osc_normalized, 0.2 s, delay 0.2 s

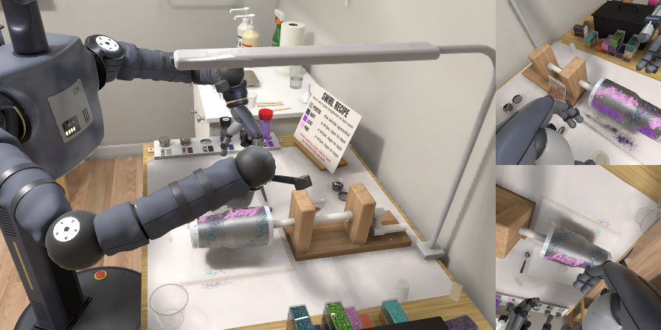R 544 -23 266, -32 92 -21, -17 -28 -95, 54, tips 15 12 124, 24 81 126, 6 81 125, -10 41 66, -21 39 59. L 488 137 210, -27 -35 -90, -96 10 25, 56, tips 15 -11 124, 24 -82 125, 6 -82 125, -10 -40 66, -21 -39 60. Base. Camera 737 -757 811, -20 81 -56, 97 26 3

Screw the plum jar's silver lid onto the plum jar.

[0.000, 0.000, 0.000, 0.000, 0.000, 0.000, -0.13, 0.000, 0.000, 0.000, 0.000, 0.000, 0.000, 0.000, 0.000, 0.000, 0.000, 0.000, 0.000, 0.000, 0.000, 0.000, 0.001, 0.002, 0.001, 0.000, 0.000, 0.000, -0.17, 0.000, 0.000, 0.000, 0.000, 0.000, 0.000, 0.000, 0.000, 0.000, 0.000, 0.000, 0.000, 0.000, 0.000, 0.000, 0.268, 0.013, 0.174]
